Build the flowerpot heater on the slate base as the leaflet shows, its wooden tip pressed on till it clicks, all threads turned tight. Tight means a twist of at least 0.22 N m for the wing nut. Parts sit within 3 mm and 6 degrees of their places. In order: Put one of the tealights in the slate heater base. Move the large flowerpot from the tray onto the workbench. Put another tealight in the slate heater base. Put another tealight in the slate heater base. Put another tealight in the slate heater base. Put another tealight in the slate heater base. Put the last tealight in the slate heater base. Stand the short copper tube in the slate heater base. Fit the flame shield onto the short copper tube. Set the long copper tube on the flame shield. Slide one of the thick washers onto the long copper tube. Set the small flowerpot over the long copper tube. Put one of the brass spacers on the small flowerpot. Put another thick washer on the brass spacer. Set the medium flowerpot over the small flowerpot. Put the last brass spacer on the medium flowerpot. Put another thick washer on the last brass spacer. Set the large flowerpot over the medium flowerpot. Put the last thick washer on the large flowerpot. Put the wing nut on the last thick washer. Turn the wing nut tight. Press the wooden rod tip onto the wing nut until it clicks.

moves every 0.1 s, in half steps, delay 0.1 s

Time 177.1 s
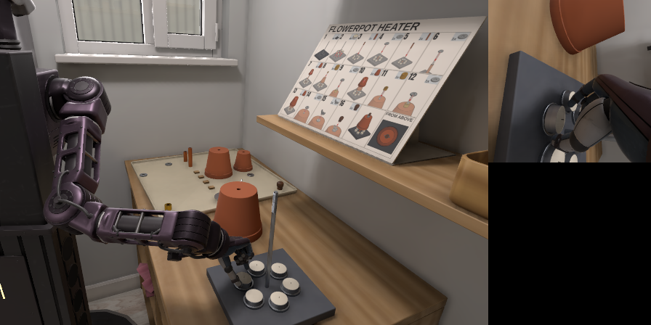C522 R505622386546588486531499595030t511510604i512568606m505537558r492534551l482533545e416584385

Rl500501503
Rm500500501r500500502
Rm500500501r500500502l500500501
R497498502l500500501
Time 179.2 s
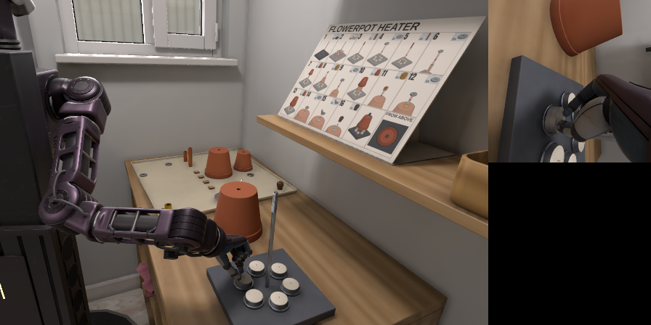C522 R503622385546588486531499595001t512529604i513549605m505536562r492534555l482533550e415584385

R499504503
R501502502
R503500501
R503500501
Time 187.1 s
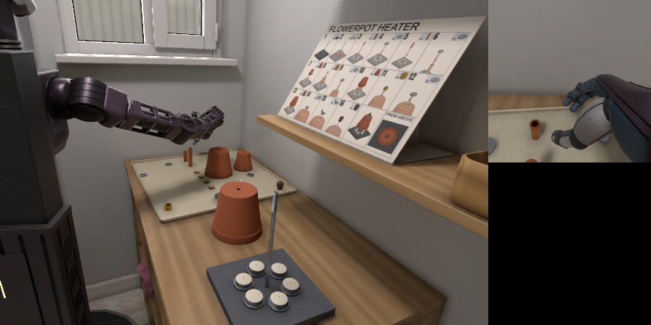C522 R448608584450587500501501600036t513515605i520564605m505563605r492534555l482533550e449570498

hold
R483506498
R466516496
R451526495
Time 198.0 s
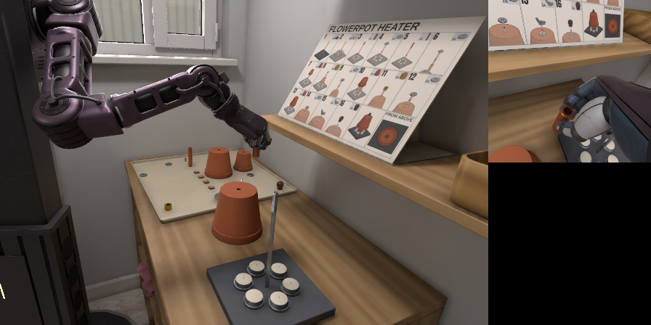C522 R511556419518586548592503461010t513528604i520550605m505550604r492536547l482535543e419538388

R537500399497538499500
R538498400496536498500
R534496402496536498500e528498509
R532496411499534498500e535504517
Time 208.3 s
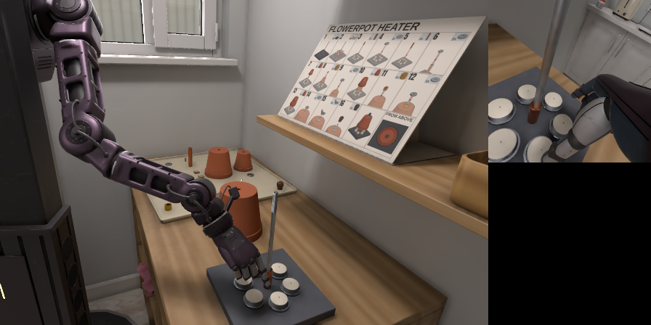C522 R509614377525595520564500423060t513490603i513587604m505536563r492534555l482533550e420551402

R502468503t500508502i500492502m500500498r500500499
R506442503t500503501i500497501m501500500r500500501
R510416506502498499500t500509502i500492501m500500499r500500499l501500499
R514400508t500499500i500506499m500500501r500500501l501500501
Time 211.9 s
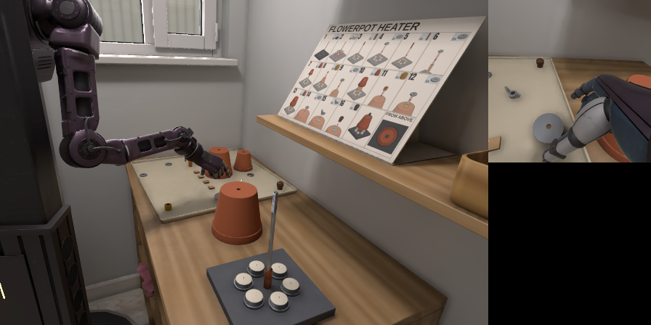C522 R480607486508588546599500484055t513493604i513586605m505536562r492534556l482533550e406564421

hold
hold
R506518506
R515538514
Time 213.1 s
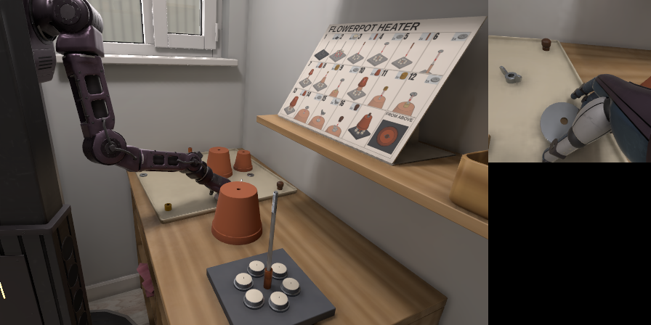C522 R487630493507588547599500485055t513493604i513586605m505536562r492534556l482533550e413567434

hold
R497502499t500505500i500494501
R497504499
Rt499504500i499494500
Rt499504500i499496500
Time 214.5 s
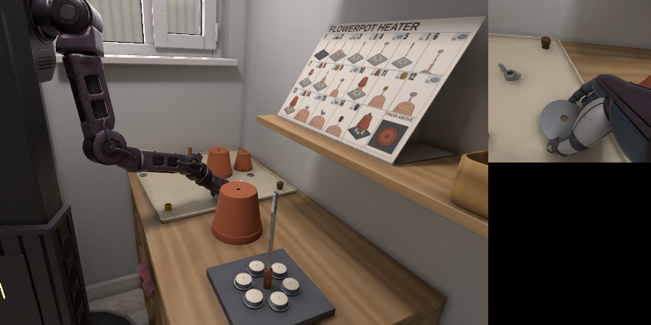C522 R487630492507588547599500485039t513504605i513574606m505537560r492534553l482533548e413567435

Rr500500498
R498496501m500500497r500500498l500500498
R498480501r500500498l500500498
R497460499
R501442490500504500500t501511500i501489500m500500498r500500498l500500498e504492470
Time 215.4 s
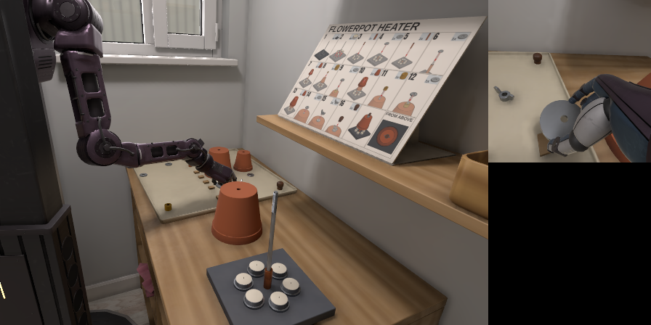C522 R489614488510588546598500479039t512504605i513574606m505537555r492534549l482533544e412565427

R523408448500518500500
R524414441500518500500r499501499l500501499
R525422431500518500500
R527434422500518500500e518478455
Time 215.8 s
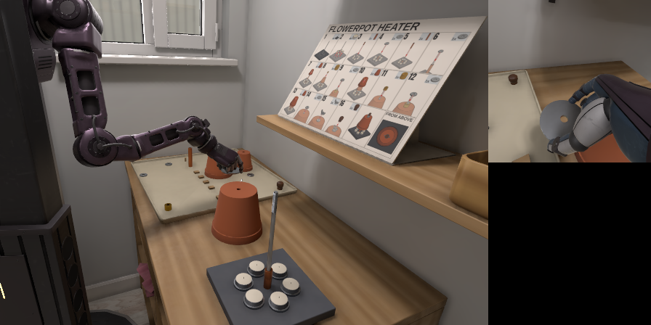C522 R494596477516588544594500466040t512504605i513574606m505538553r492535548l482534543e413563421

R528442415500516500500
R528450411500516500500
R527454409500518500500
R526454407497518499500
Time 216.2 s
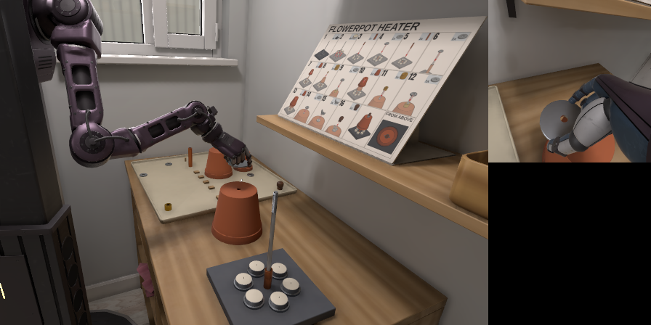C522 R501583459521588542589501455040t512504605i513574606m505538553r491535547l482535543e416558411

R527454406497518499500
R527456406500516500500e514466455
R527456406500516500500e514464455
R528454408499518498500e513466463
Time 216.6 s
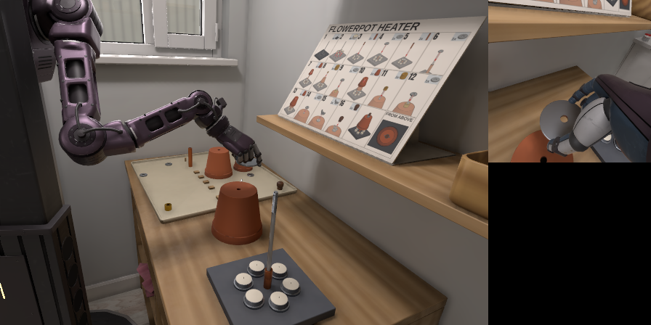C522 R507574439526588539583501444040t512504605i513574606m505538553r491535547l482535543e418552402

R528454408499518498500
R527454409500518500500
R526456407498518501500
R522464405497516499500
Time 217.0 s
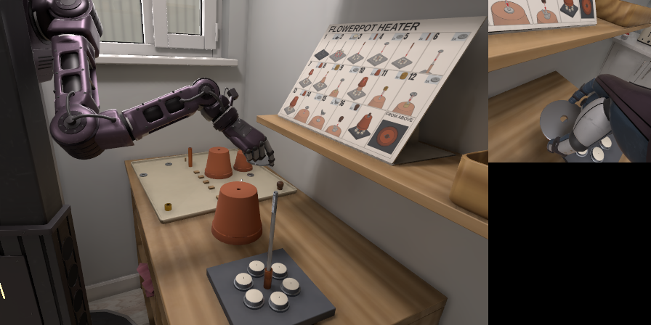C522 R513565419531588536575501434040t512504605i513574606m505538553r491535547l482535543e421545395

R515476402499516498500
R504494401499514498500
R492510408500510500500
R487516429499506498500e482498492
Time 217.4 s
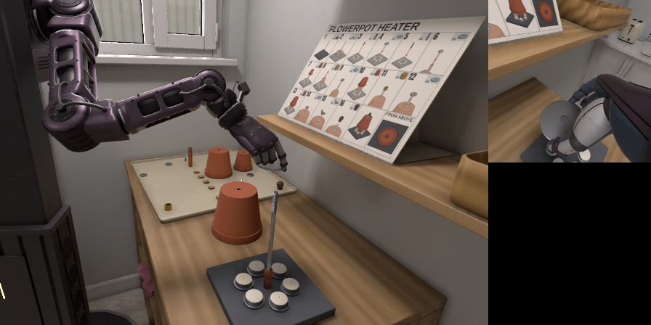C522 R517560398534588532568500426040t512504605i513574606m505538553r491535547l482535543e421539389

R490514450499504498500e490510506
R493506476e498512508
hold
hold
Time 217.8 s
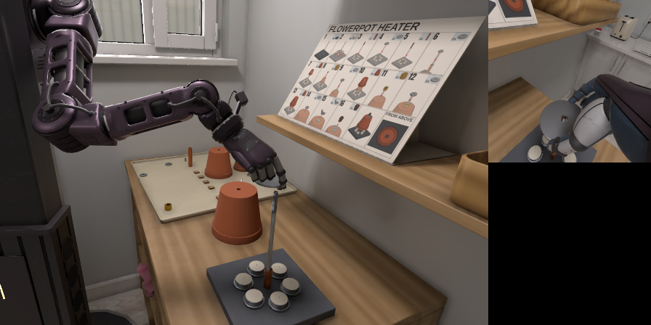C522 R516563386536588531565500424040t512504605i513574606m505538553r491535547l482535543e418540389

hold
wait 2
R498500504
hold
hold
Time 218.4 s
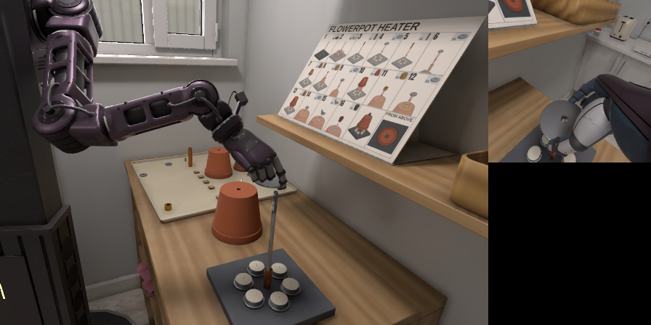C522 R516563386536588531565500424040t512504605i513574606m505538553r491535547l482535543e418540389

R497498502
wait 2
R505498493
R513498486497500499500
R513506486
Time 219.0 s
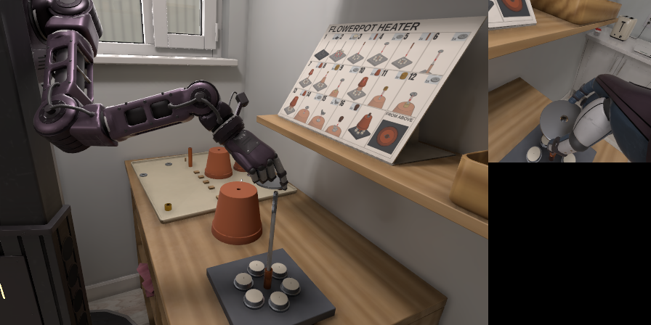C522 R517563385536588531565500424040t512504605i513574606m505538553r491535547l482535543e418540389

R507514492
hold
R497502502
hold
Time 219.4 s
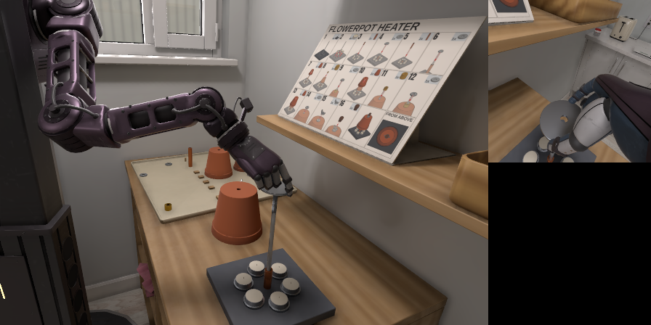C522 R519565383536589530565499424040t512504605i513574606m505538553r491535547l482535543e420540389

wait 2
R498500501
R498502501499498498500
R499504503
R498508501499500498500
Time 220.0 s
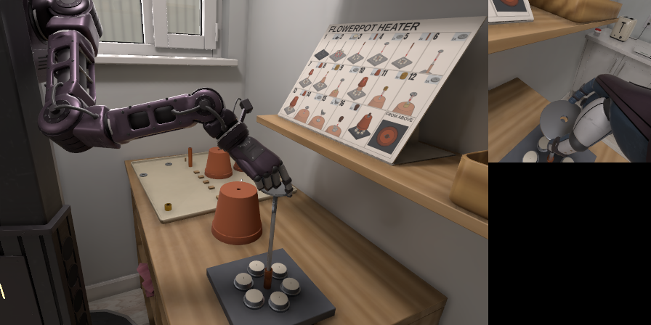C522 R519566383536588530566499425040t512504605i513574606m505538553r491535547l482535543e420540390

R498510501
R497510502
R497508502
R497508502
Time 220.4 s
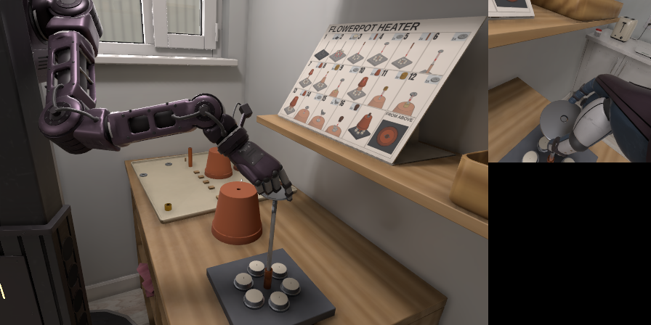C522 R519568383536588530566498425040t512504605i513574606m505538553r491535547l482535543e420541390

R498510501
R498510501
hold
R497500502
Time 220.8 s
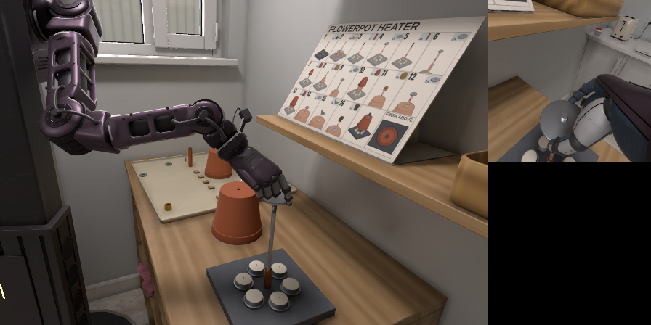C522 R519571383536588530566498425040t512504605i513574606m505538553r491535547l482535543e419542391

hold
hold
R498516504
R498538504
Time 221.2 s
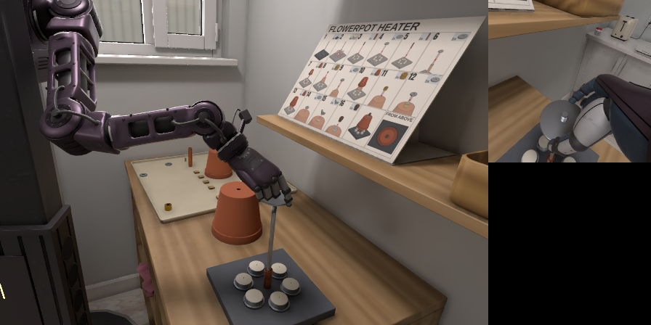C522 R519571383536588530566498425040t512504605i513574606m505538553r491535547l482535543e419542391

R497554502
R498560501
R497564502
R497564502499500498500
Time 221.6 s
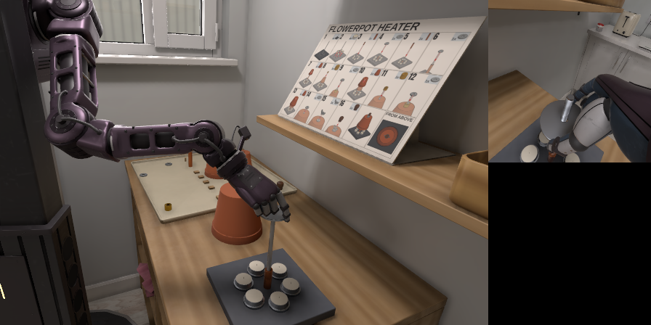C522 R519582383536588530566498425040t512504605i513574606m505538553r491535547l482535543e419546394

R497564502
R497564502
R497566502
R498566501
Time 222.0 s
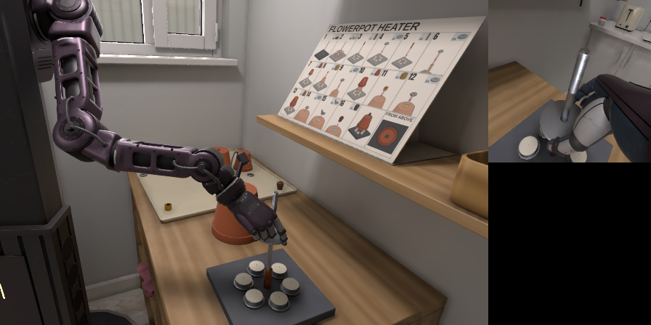C522 R519596383537588530566498425040t512504605i513574606m505538553r491535547l482535543e420549399

R498564501
R497558502
R497546502499502498500
R498530501
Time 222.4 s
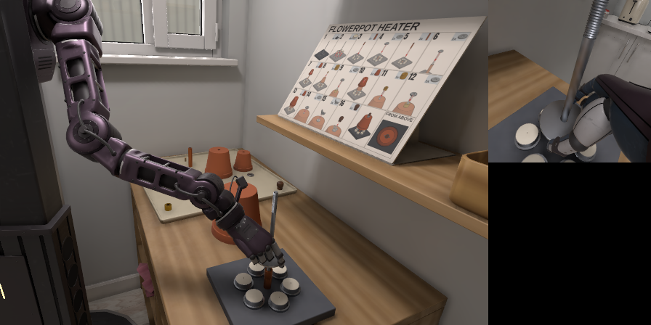C522 R519610383537588530566498425040t512504605i513574606m505538553r491535547l482535543e424551403

R497522502
R497516502500500500500t501512500r500501499
hold
hold
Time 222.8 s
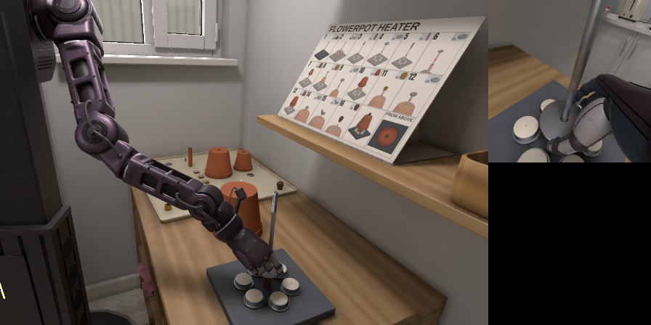C522 R518616384537588529566497425040t512504605i513574606m505538553r491536547l482535542e427551405

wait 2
Rt501509500i500492500
Rt500503500i500497500
Rt500499500i500501500
R497494502t500497500i500503500
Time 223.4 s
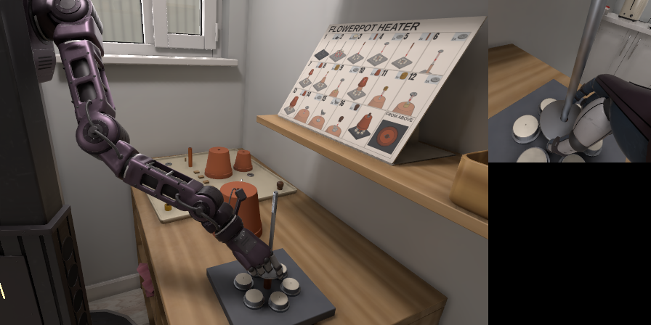C522 R518616383537588529566497425040t513503605i512575606m505538553r491536547l482535542e427551405

R492486498t500495500i500505500
R483476491
R469470481t500497500i500503500m500499504r500500501l500500502
R458472475t500498500i500502500m500500505r500498505l501498503
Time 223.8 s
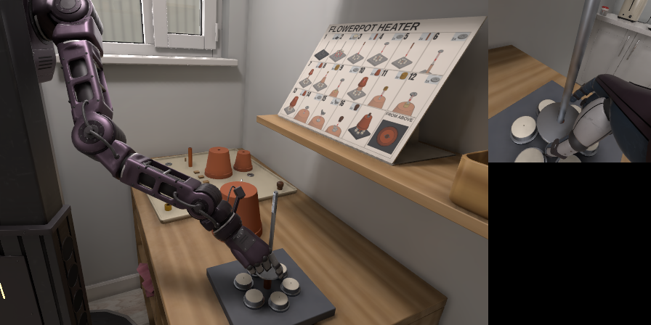C522 R517613382537588529565497424048t512499605i512580606m505538553r491536547l482535542e424551404

R459476477i500502500m500500505r500499504l501498505
R470484483t500499500m500500505r500499506l500499503
R483492491m500499504r500499504
R493496499l500500501
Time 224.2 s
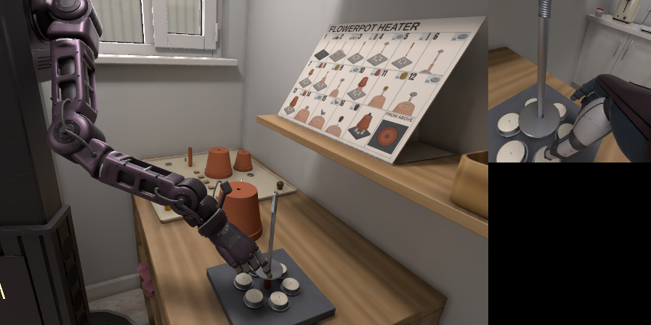C522 R510609377537588529565497424051t512496605i512582606m505537559r492535552l482533547e416551399

Rr500500502l500500501
Rm500500501
Rr500500501l501500501
R498498501i501500500
Rt500498500i503502500m499501510
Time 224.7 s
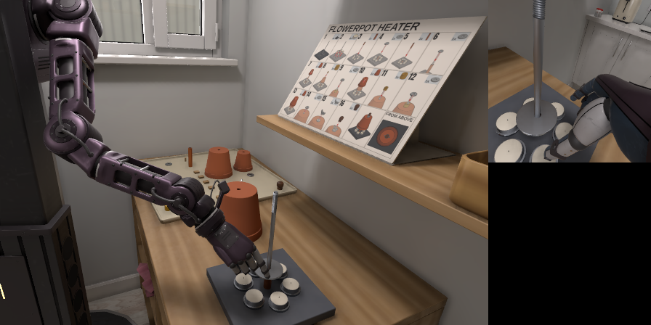C522 R509608377537588529565497424051t512496605i512583606m505536562r492534555l482533548e415550398

Rt500496499i505505499m499511528l500500501
Rt500495499i506506499m499537540
Rt500495499i505504499m501549531l500500501
Rm501535513
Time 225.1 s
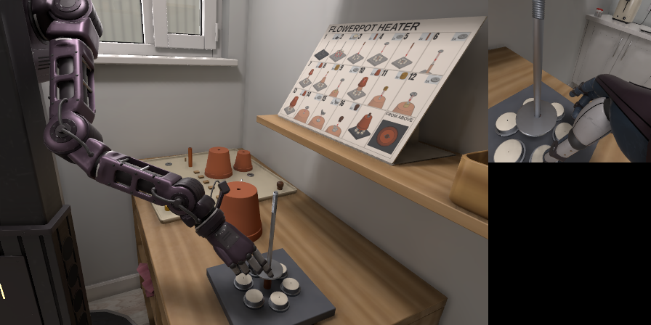C522 R509608377537588529566497425069t512492604i518588605m504558600r492534556l482533549e415550398

Rm501521501
hold
hold
R498494508502506499500t500504501i500498501m500499500
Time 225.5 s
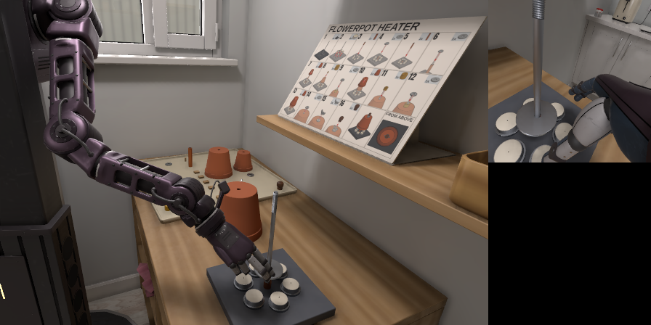C522 R509608377537588529566497424081t512489603i520589604m505589606r492534556l482533550e415550398

R498486513503514501500t500516502i500486501m500489500
R496478518503524501500t500516501
R496474521503532501500t500512500i500490499m500489499
R497472523503538501500t500509499i500491499m500489499
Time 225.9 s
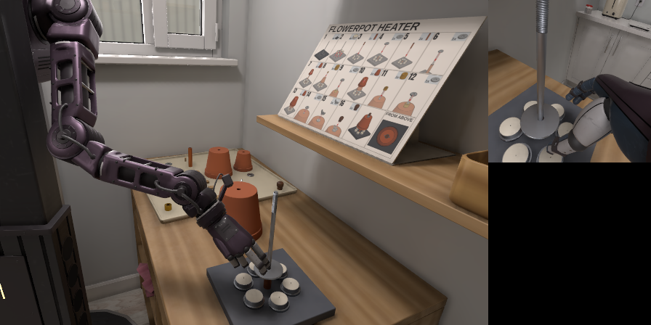C522 R509605379541588526556499417060t512504605i520575606m505579606r492534556l482533550e414554402

R497470523503540501500t500506500i500489500m500488500
R498470524503540501500t500507500i500494500m500490500
R498472524503540501500i500495500m500495500
R497474527503538501500t500499500i500499500m501500500
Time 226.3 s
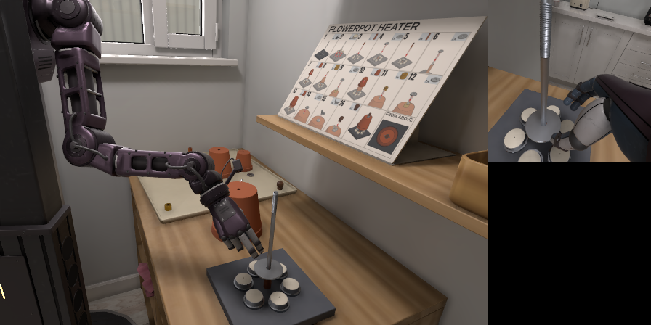C522 R509600384546587516530502405040t512512605i520566605m505565605r492534556l482533550e414560413

R494476531503536501500t501504500i500496500m500498500r500500499
R492474543503526501500t500502500i500499500m500499500r500500499
R490472559t500504500i500498500m500498500e504514551
R482476582503490501500t499500500i500501500r500500501e483516547
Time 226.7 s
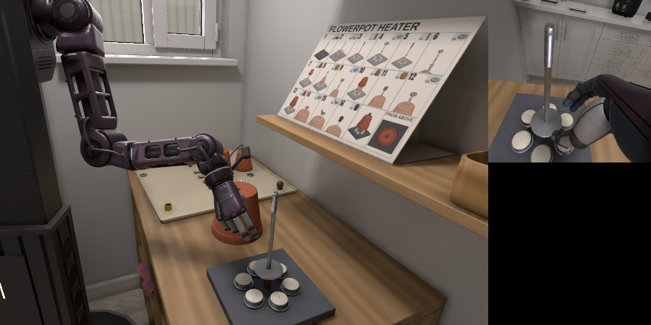C522 R508594391548587507508504400036t513515605i520563605m505564605r492534555l482533550e418564424

R476484599502476499500t500499500r500500501e463516537
R472488608502468499500t500499500
R473488610503468498500
R474488609503468498500
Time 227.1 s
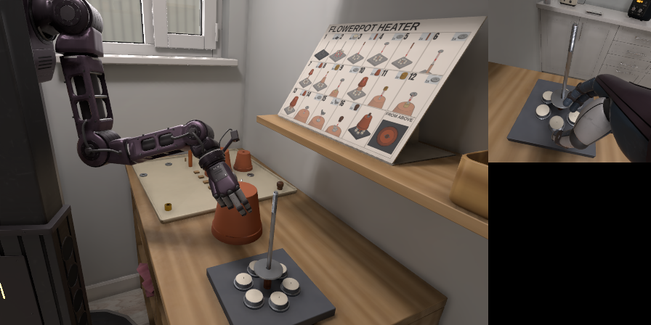C522 R503591411547587516525505403036t512515605i520564605m506563605r492534556l482533550e411567433

R474488609503466498500
R474488609503466498500
R473488610503466498500e470502517
R473488610503468498500e475502517
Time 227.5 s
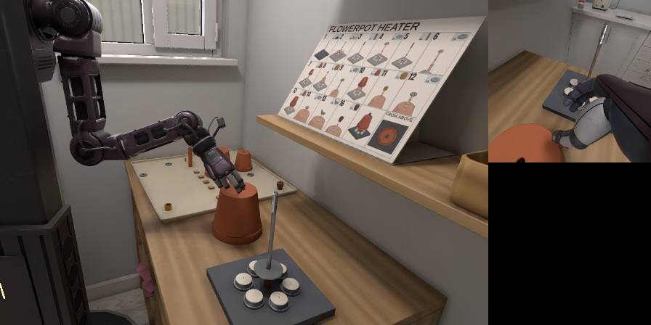C522 R498588434542586529547506412036t512515605i520564605m506563605r492534556l482533550e403569438

R473488607503468498500
R473490607504468500500
R475488611503466498500e496498493
R474488609503466498500e511496462
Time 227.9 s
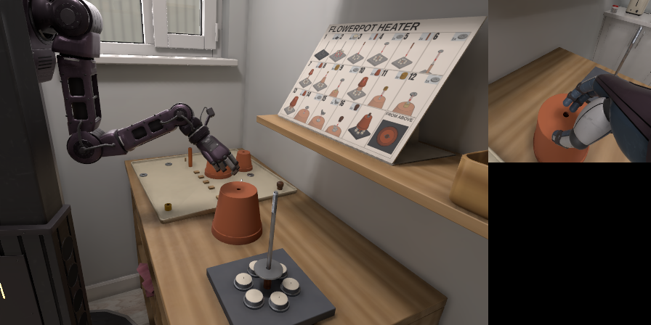C522 R492586457535585539566508425036t512515605i520564605m506563605r492534556l482533550e398569443

R472488608503466498500e527496450
R473488607504468500500e542494456
R473490607504468500500e546494476
R474490609502466499500e536498507
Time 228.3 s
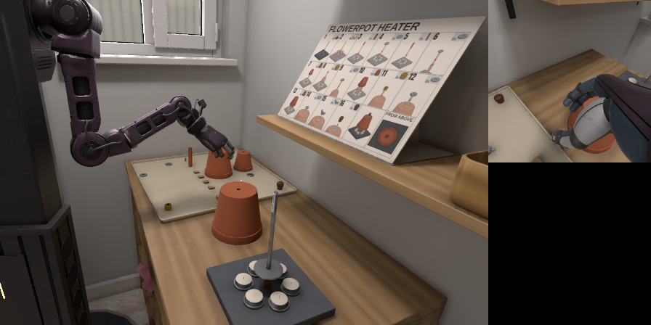C522 R487583480526584548581508442036t512515605i520564605m506563605r492534556l482533550e402568435

R473488610502466499500e528502530
R473488610503468498500e526502538
R472492608503468498500
R468496606503466498500
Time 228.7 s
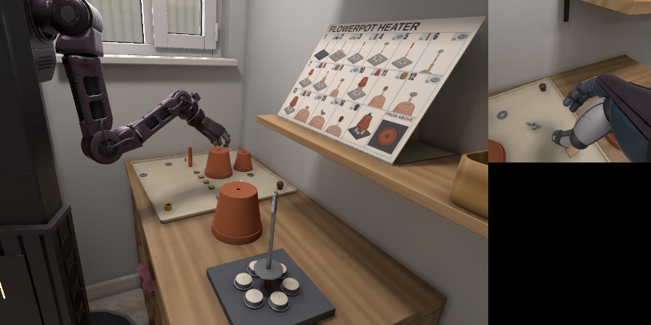C522 R481581503515583554593508463036t512515605i520564605m506563605r492534556l482533550e409568440

R462502602504466500500
R458510595505464497500
R455518587507462496500e527496503
R450524581507462496500e552490482
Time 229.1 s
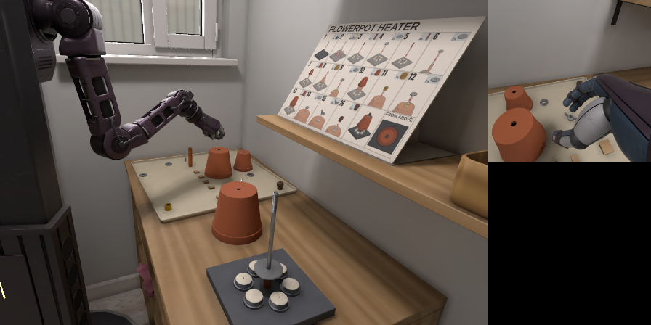C522 R473583525502581559599507488036t512515605i520564605m506563605r492534556l482533550e411568448

R446530572507462496500e553488484
R443536569507462496500e533492497
R441538570507462496500
R441538570507462496500
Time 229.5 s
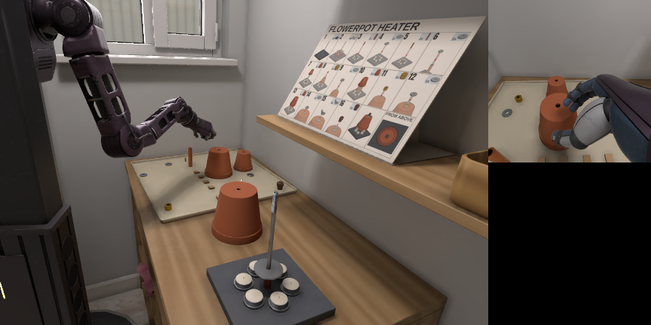C522 R462589540488578561599503515036t512515605i520564605m506563605r492534556l482533550e420567447

R445536566505464497500
R457530550505472497500
R471520535503482498500
R484510516502490499500
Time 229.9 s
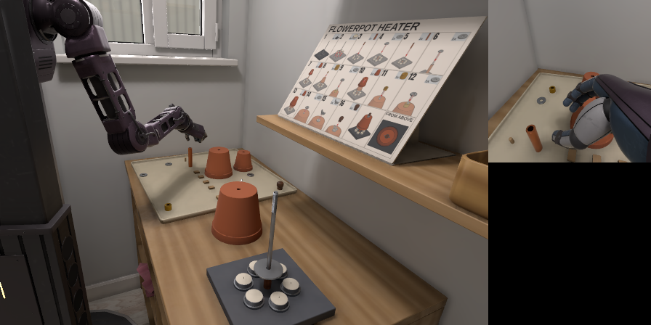C522 R451596553476577559593500537036t512515605i520564605m506563605r492534556l482533550e422566452

hold
hold
hold
hold
hold
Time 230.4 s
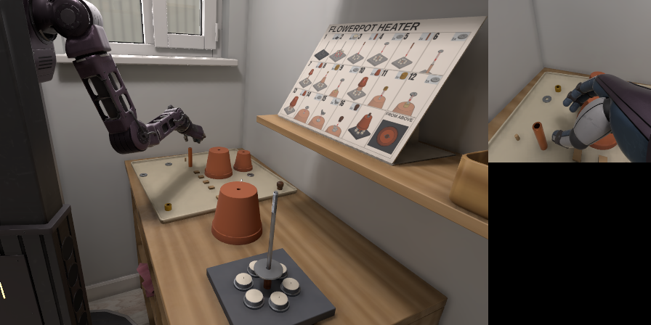C522 R450597554474577559592500540036t512515605i520564605m506563605r492534556l482533550e423565453

hold
R499500498
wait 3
R493508516
R485520534
R479534551
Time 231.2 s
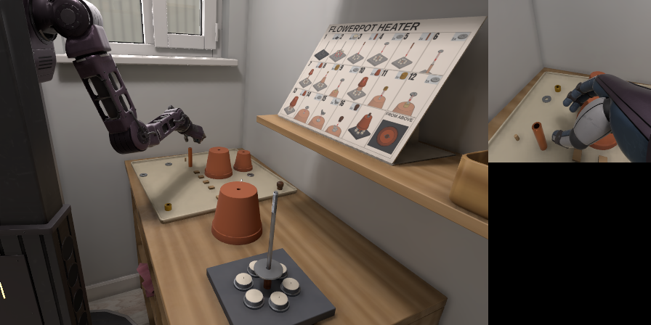C522 R450598555474577559592500540036t512515605i520564605m506563605r492534556l482533550e422566454

R476540559
R479542549
R486540528
R493540511
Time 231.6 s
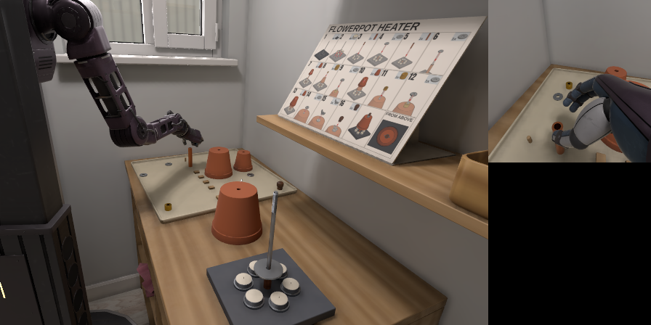C522 R446606566474577559592500540036t512515605i520564605m506563605r492534556l482533550e418565465

R496538505
R498538501
R498538501
R499538498
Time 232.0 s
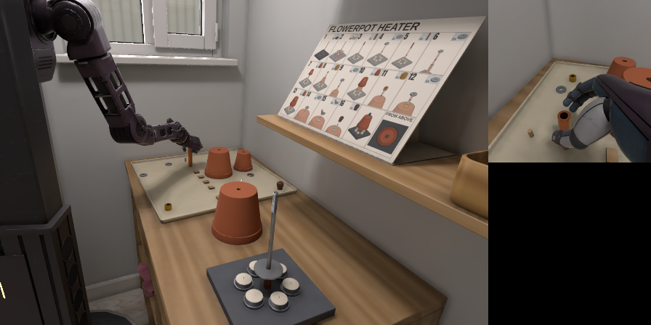C522 R445614568474577559592500540036t512515605i520564605m506563605r492534556l482533550e416564470

R499532498
R499518498
R499506498
hold
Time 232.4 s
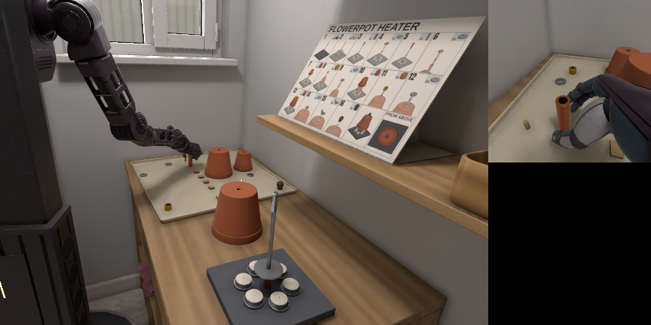C522 R445621568474577559592500540036t512515605i520564605m506563605r492534556l482533550e415563473

hold
R497500499500502500500t500505500i500495500m500495500
R496502500
Rt500505500i500495500m500495500
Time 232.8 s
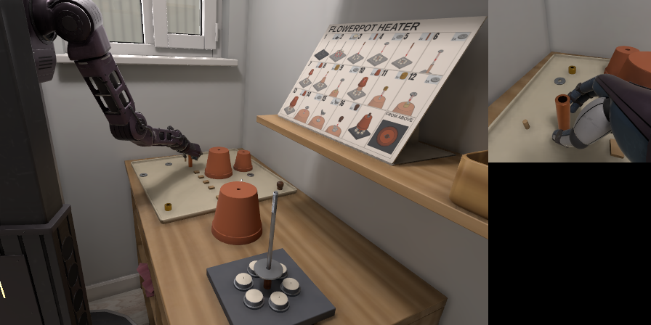C522 R445621568475577559592500539031t512517605i520561605m506561605r492534556l482533550e415563473

Rt500505500i500495500m500495500
Rt500504500i500495500m500495500
Rt500505500i500495500m500495500
Rt500505500i500495500m500495500
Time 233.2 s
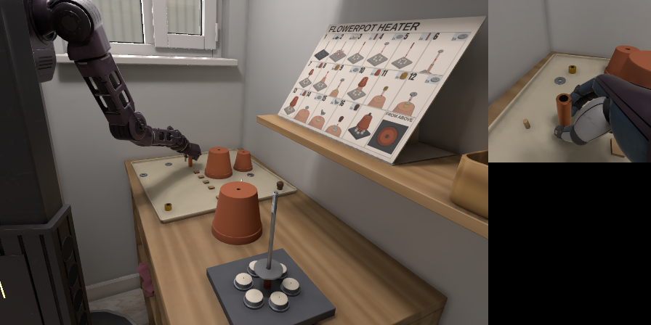C522 R445621568475577559592500539019t512523605i520555605m506554605r492534556l482533550e414563473

Rt500505500i500495500m500495500
Rt500500499i500495500m500497500
Rt500503499i500499499m500499499
Rt501510497i499497499m499496498r500500499
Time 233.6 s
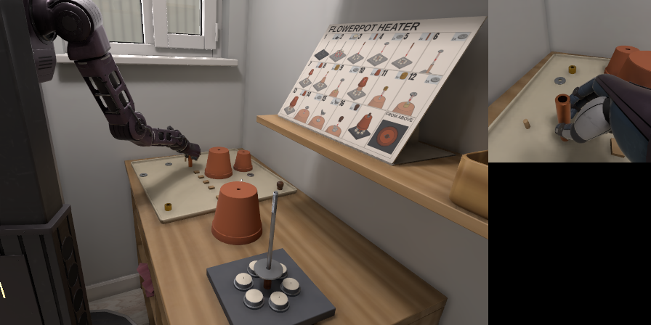C522 R445621568475577559592500539014t512524605i520550606m506551606r492534556l482533550e414563473

Rt502518495i499495498m499494497r500500497l500500498
Rt502520493i498492497m499491496l501500498
Rt502518494i498491497
Rr500500498l501501498
